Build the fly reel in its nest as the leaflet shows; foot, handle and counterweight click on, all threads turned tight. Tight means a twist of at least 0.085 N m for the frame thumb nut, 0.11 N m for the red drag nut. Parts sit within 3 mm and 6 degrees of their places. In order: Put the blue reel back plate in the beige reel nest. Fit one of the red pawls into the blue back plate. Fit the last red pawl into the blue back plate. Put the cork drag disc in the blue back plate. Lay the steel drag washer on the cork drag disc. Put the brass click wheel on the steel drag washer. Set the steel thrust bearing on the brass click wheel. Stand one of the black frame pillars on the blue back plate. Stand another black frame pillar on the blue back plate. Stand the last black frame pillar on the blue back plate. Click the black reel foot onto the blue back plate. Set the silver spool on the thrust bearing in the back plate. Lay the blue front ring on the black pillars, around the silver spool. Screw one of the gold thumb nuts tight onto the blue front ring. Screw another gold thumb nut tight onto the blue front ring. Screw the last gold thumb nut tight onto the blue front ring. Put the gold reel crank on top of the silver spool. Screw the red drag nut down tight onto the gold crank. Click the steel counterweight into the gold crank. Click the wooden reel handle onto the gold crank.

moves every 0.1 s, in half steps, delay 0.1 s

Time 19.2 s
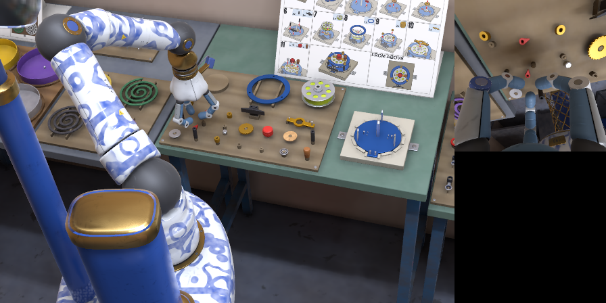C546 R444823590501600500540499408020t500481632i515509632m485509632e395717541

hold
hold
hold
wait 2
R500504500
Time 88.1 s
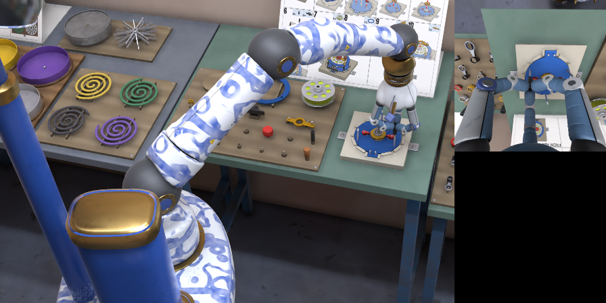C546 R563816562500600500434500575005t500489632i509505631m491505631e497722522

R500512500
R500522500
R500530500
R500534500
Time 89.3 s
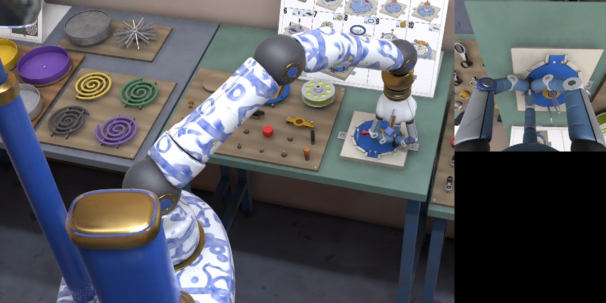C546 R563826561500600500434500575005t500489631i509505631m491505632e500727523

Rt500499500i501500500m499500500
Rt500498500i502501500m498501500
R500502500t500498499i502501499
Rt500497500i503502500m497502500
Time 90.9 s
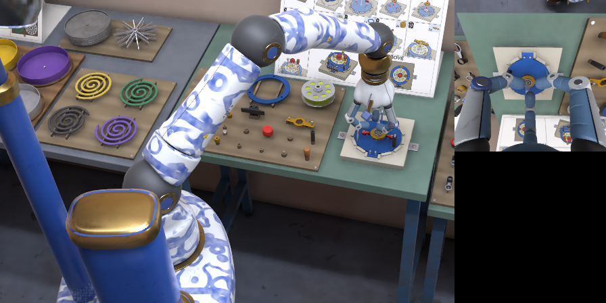C546 R551815564500600500434500575020t500482633i516509632m484509633e490714522

R400516520498498502500
R400520522
R410520518500498502500
R420518517
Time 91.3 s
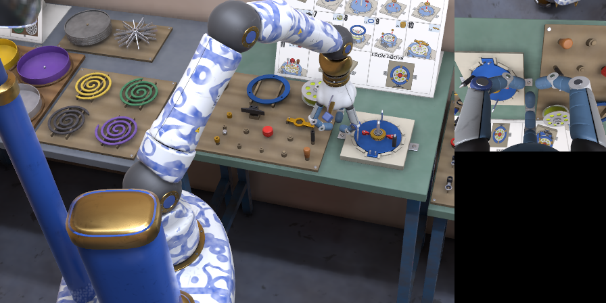C546 R527819569500600500433500574020t500482633i516509632m484509633e480707524

R441512511
R461508509500498500500
R480504504
hold
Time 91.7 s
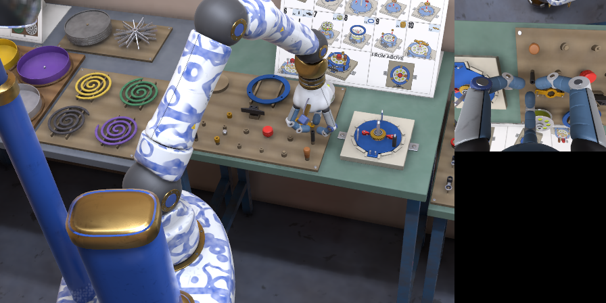C546 R516821571500600500432500574020t500482633i516509632m484509633e475704526

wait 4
R500500500
hold
hold
R500504500
R500508500
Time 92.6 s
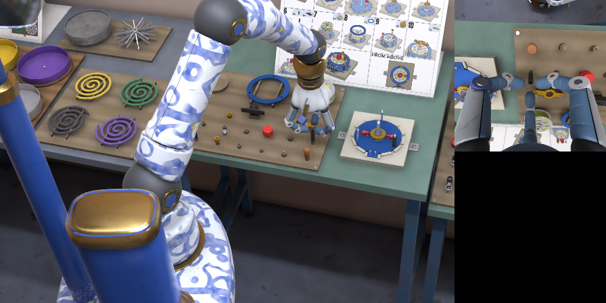C546 R516821571500600500432500574020t500482633i516509632m484509633e475703526

R500516500
R498520500t500503500i498499500m503499500
R498518500t500506500i496498500m505498500
R500512500i496498500
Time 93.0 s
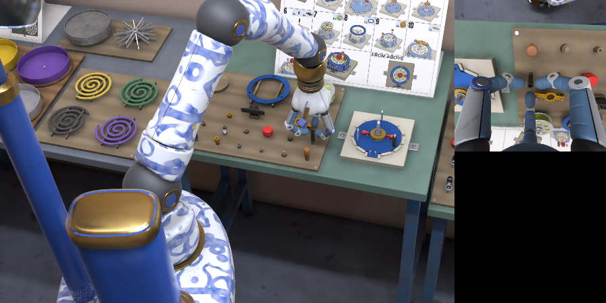C546 R516824571500600500432500574019t500482633i516509632m485509633e476705527

Rt500505500i496498500m504497500
Rt500505500i496498500m504497500
Ri496498500m504497500
Rt500500499i499500500m501500500
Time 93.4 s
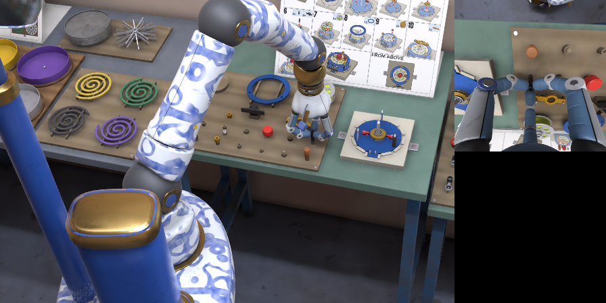C546 R516826571500600500432500574008t500489633i511507633m490506633e476706527

Rt500501498i497498497m503498497
Rt500504496i495497495m506497494
Rt500505496i493496494m507496494
Rt500505497
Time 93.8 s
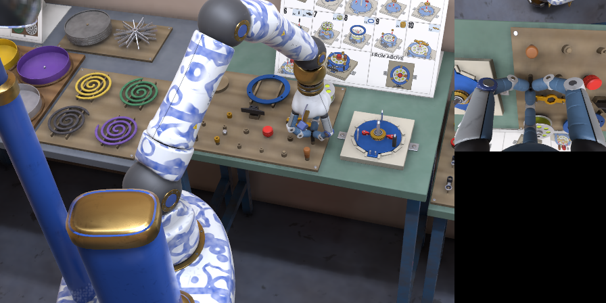C546 R516826571500600500432500574006t500490632i510506632m491505632e476706527

Ri494496496
hold
hold
R500492500
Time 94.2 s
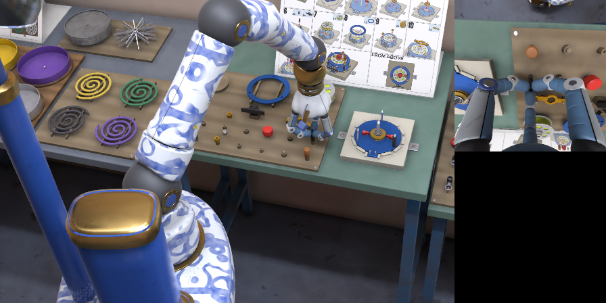C546 R516826571500600500432500574005t500490632i510506631m491505631e476706527

R500482500
R506466502
R516454505
R537452509
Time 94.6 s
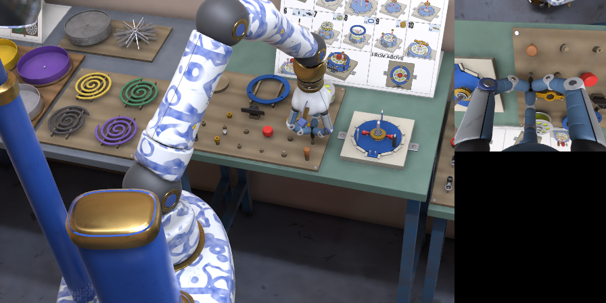C546 R516822571500600500432500574005t500490632i510506632m491505631e475704526

R561460515500502500500
R583476521
R598488526
R606496529500502500500
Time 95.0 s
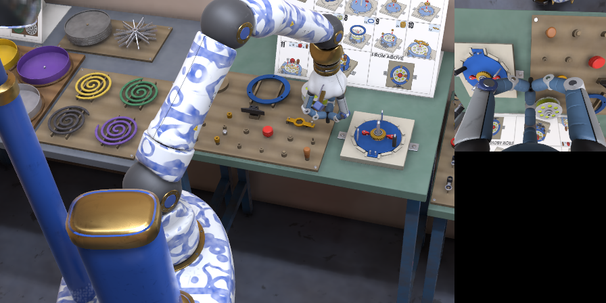C546 R528814574500600500433500574005t500490632i510505632m491505631e479706526

R608500527
R598500526
R586500523
R561502517
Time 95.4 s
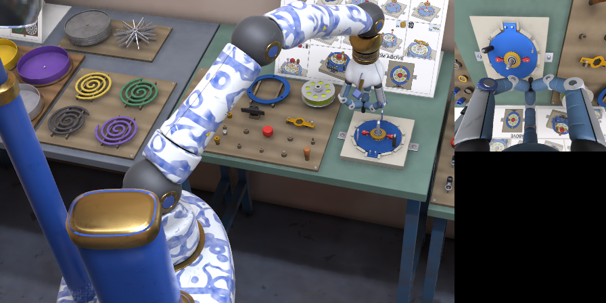C546 R549813580499600500434500575005t500490632i510505632m491505631e491722530

R539502509
R518500506
hold
hold
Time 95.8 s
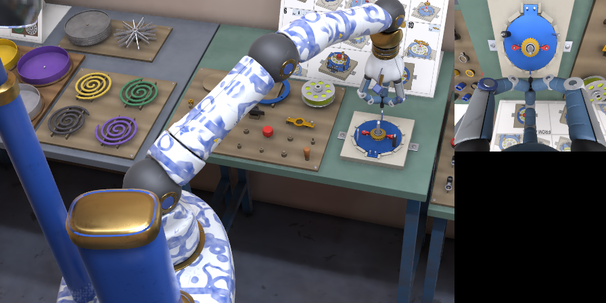C546 R559814583499600500434500575005t500490632i510505632m491505631e497733532

Rm505497497
hold
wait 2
R500502500500502500500
R500506498
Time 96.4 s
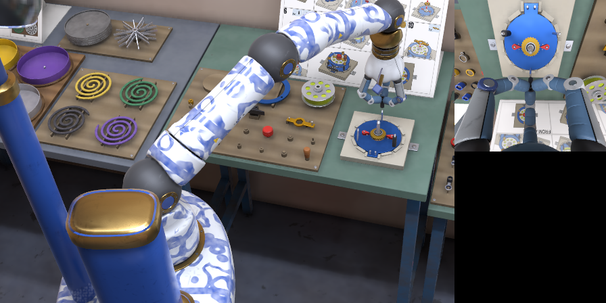C546 R559814583500600500434500575005t500490632i510505632m491505632e497733532

R500508498
R500508500
R500508500
R500508500
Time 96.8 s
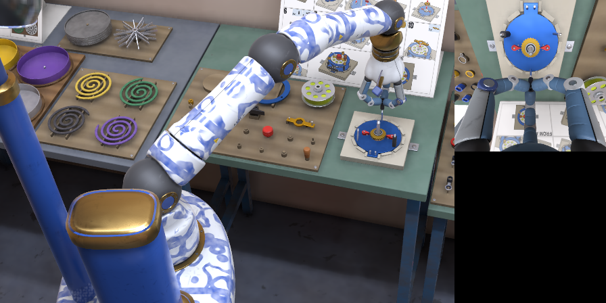C546 R559815582500600500434500575005t500490632i510505632m491505632e497733532

R500510500
R500512500
R500520500
R500530500
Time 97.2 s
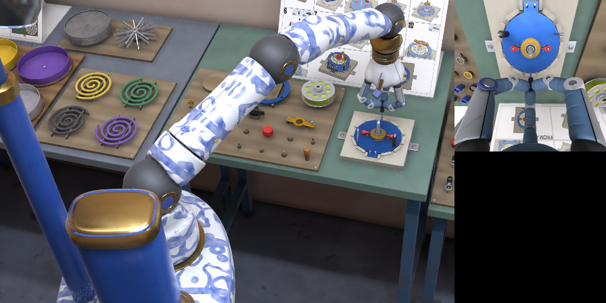C546 R559817583500600500434500575005t500490632i510505632m491505632e497734533

R500536500
R500534500
R500524500
R500514500
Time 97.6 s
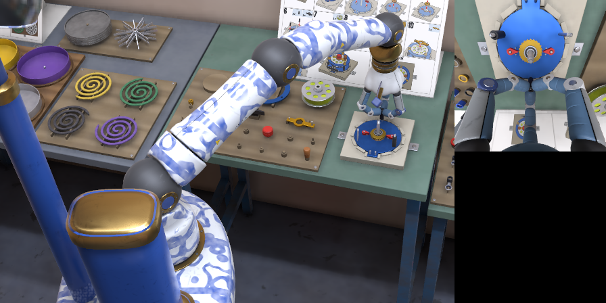C546 R559824582500600500434500575005t500490632i510505632m491505632e498737533

R500506500
R500502500
hold
hold
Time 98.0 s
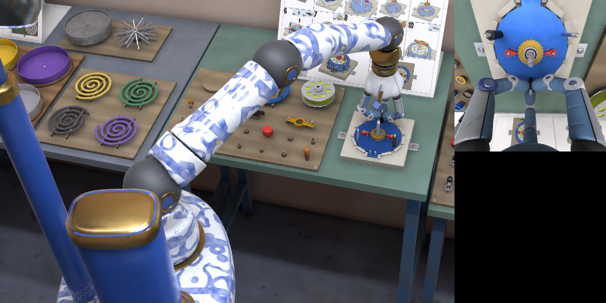C546 R559826582500600500434500575005t500490632i510505632m491505632e498738534

Rt500502499i497498498m503498499
Rt500500499i499500500m501500500
Rt500499500i501500500m499500500
Rt500498500i501501500m498501500
Rt500498500i502501500
Rt500497500i503502500m497502500
Rt500497500
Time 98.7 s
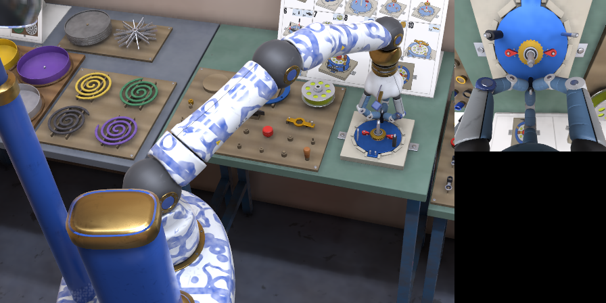C546 R559826582500600500434500575009t500488632i512507632m489506632e498738534

Rt500497500m497502500
R500492500
R500480500t500498500
R494466499t500497500i501501500m498501500
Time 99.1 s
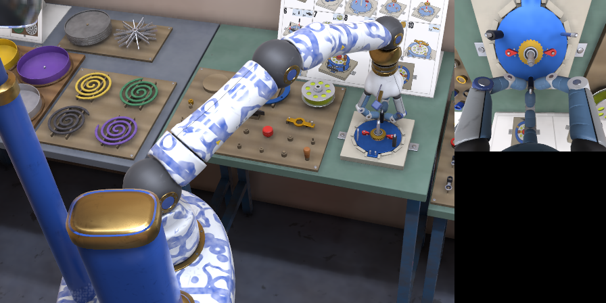C546 R559825583500600500434500575016t500485632i514508632m486508632e498737533

R486456499
R466462499
R442478499
R418490499e450430502
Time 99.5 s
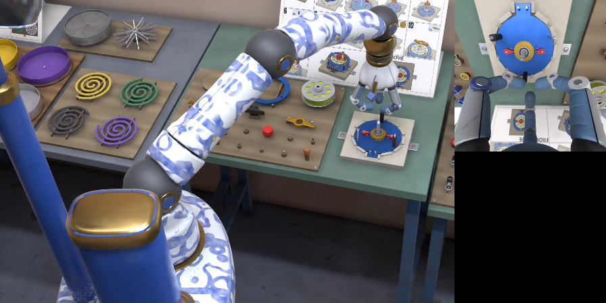C546 R555818582500600500434500575019t500482632i515509632m485509632e495730532

R400498500
R390500501
R388502499
R388504499
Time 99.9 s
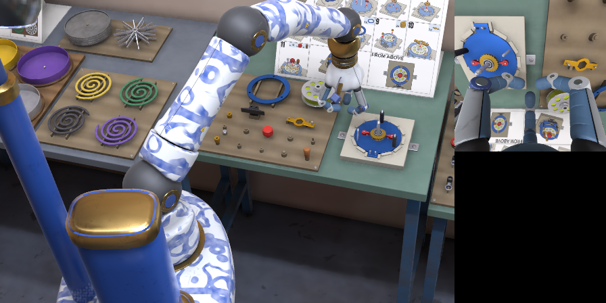C546 R533817582501600500434500575019t500482632i515509632m485509632e484715532

R390504499
R390504499500498502500
R388504499
R388504501
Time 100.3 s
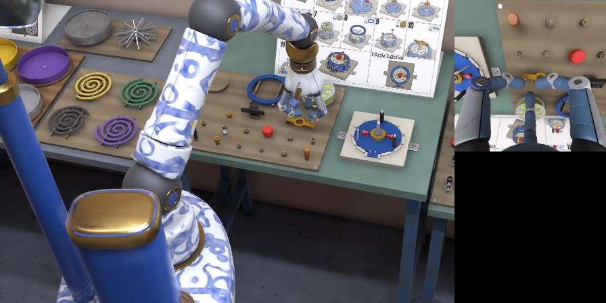C546 R510818582501600501434500575019t500482632i515509632m485509632e472705530

R388504501
R392504501
R390506499498498502500
R388506499
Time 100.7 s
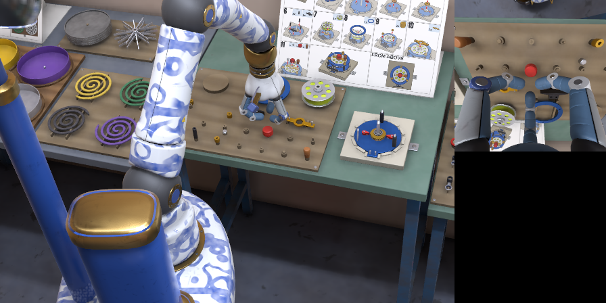C546 R487819581501600500434500575019t500482632i515509632m485509632e460699529

R388504501
R390504501500500502500
R390504499
R398504499
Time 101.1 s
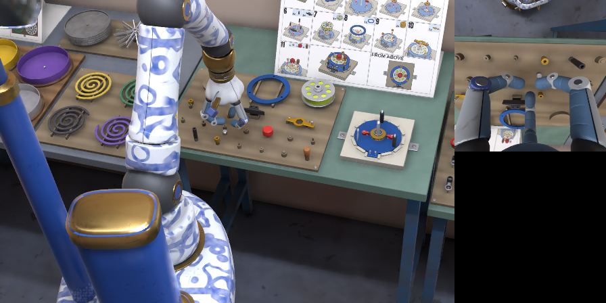C546 R466820581501600500433501574019t500482632i515509632m485509632e450696529

R408502500500498502500
R430502498
R454502498
R478502500
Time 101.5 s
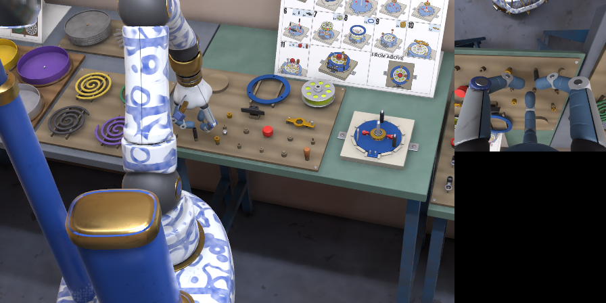C546 R446821580501600500433500574019t500482632i515509632m485509632e442694529

R492500501
hold
hold
R500500500
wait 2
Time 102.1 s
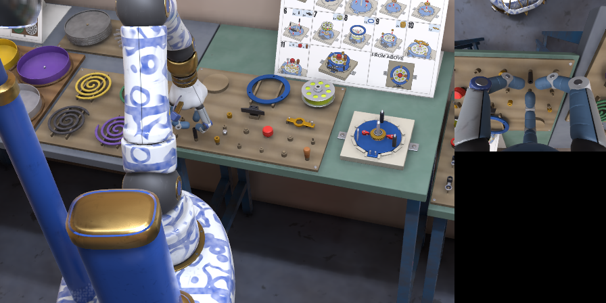C546 R444821581500600500433500574019t500482632i515509632m485509632e441694529

R500504500
R500508500
R498516498
R498520498t500503500i498499500m502499500
R500516498t500505500i496498500m504498500
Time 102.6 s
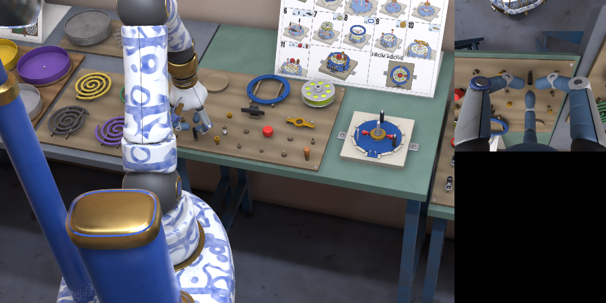C546 R444823580500600500433500574019t500482632i515509632m485509632e441695530

R500510500
R500506500t500504500i496498500m504498500
Rt500504500i496498500m504498500
Ri496498500m504498500
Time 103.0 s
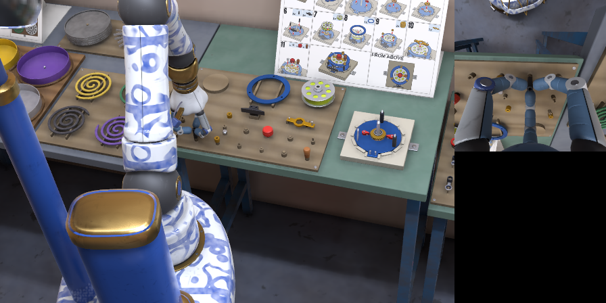C546 R444825580500600500433500574012t500486632i512507632m488507632e441696532

Rt500504500i496498500m504498500
Rt500500499i499499498m502499498
Rt500502498i496497496m504497496
Rt500504496i493496494m507496494
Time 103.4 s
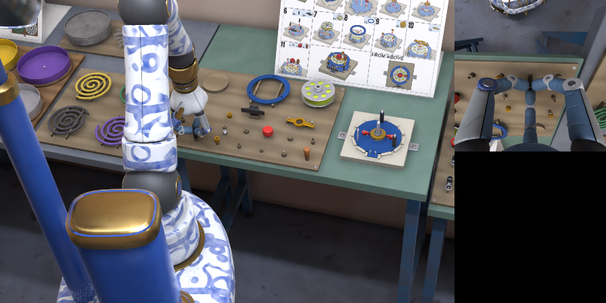C546 R444825580500600500433500574007t500489633i510506633m490506633e441696532

Ri494496495m506496495
Ri494497496
hold
hold
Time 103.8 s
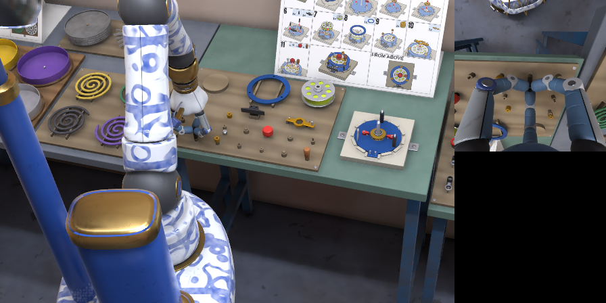C546 R444825580500600500433500574005t500489631i509505631m491505631e441696532

R500492500
R500482498
R506468499
R514456497
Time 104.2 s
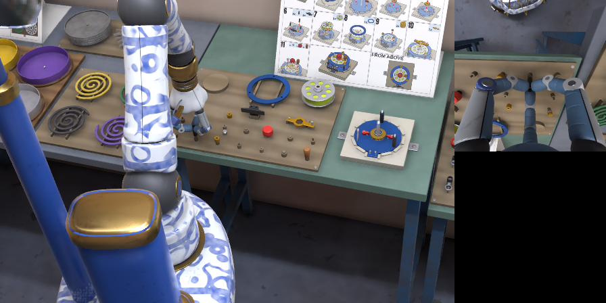C546 R444823580500600500433500574005t500489631i509505631m491505631e441696531

R535454495
R557460493
R583474491
R598488486
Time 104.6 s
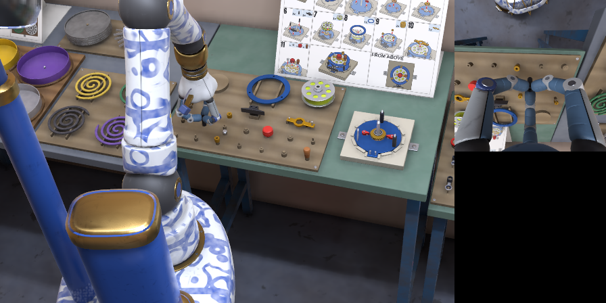C546 R453814579500600500433500574005t500489631i509505631m491505631e443692524

R606496485
R610498485500502498500
R610500485
R609498487i495496497m505497497
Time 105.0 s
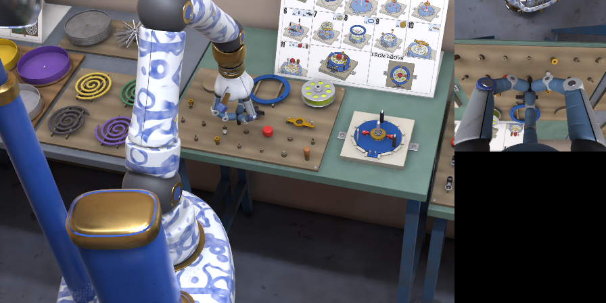C546 R475813576500600500433500574005t500489631i509505631m491505631e451692523

R608498485
R608500485
R608500485
R608500485500502498500
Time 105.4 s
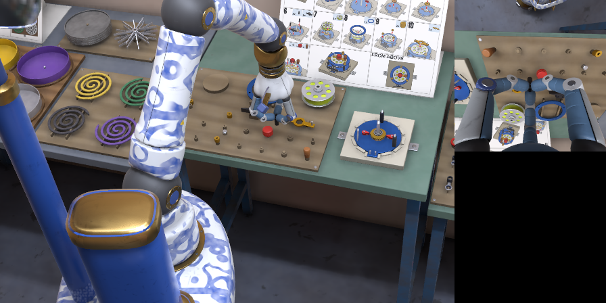C546 R497813574499600500433499574005t500489631i509505632m491505632e461696523

R608500485
R605500487e545530510
R608498485
R606498485
